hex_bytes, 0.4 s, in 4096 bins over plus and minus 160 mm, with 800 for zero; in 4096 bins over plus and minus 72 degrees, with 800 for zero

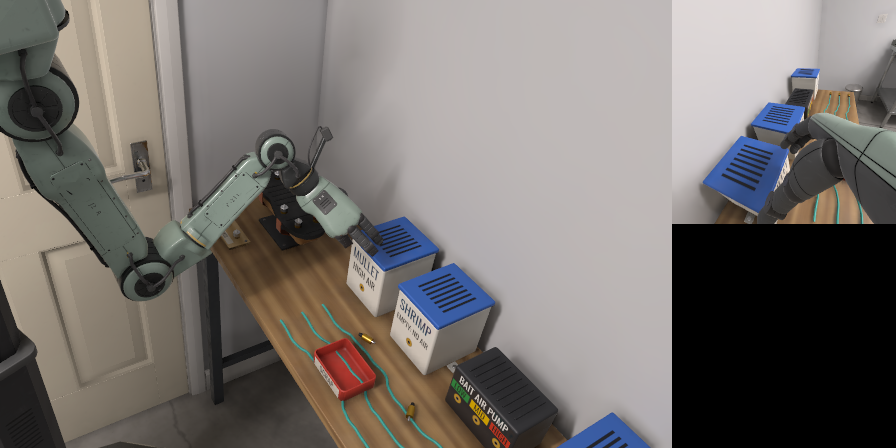R 121 786 997, 42 78 46, 59 15 -80, 96, tips 20 -2 150, 31 110 150, 8 114 150, -13 48 80. Base. Camera 1014, 6 62 79, 100 -9 0

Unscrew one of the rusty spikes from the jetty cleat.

7F538D9C875260F68962880285D7F57F974E7F97FF746800800800800800800800
